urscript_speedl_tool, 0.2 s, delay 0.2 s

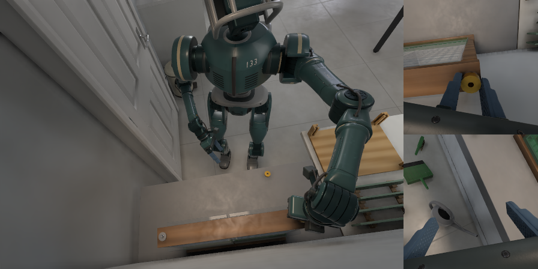R -69 1031 436, 51 68 -53, -10 -56 -82, 110. L 179 638 71, 0 100 0, 97 0 -23, 29. Base. Camera 1076, -14 87 48, 99 16 0

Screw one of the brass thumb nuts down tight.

speedl(in_tool([0.000, 0.000, 0.000, 0.00, 0.00, 0.00]), a=5) # right
rq_move(0) # right
speedl(in_tool([-0.001, -0.002, 0.000, 0.02, 0.02, -1.65]), a=5) # left
rq_move(155) # left
set_base([0.000, 0.000, 0.00])
